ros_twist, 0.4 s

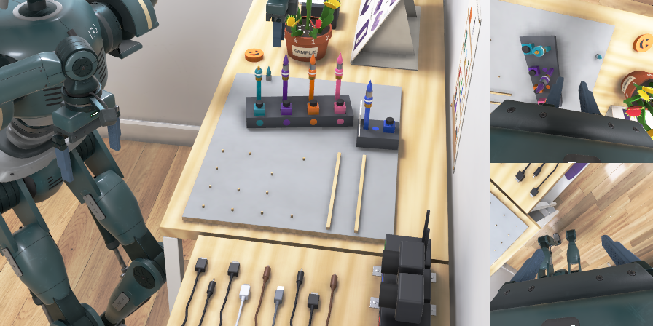R 368 -195 1089, 0 0 -100, 0 -100 0, 110. L 263 550 988, -1 -1 -100, -40 92 0, 30. Base. Camera 1330 -985 1967, -49 64 -59, 80 60 -1

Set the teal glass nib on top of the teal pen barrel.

right_twist: {linear: {x: 0.000, y: 0.000, z: 0.000}, angular: {x: 0.00, y: 0.00, z: 0.00}}
right_gripper: {position: 0.110}
left_twist: {linear: {x: -0.126, y: 0.099, z: -0.176}, angular: {x: 0.01, y: -0.01, z: 0.50}}
left_gripper: {position: 0.030}
cmd_vel: {linear: {x: 0.000, y: 0.000}, angular: {z: 0.000}}
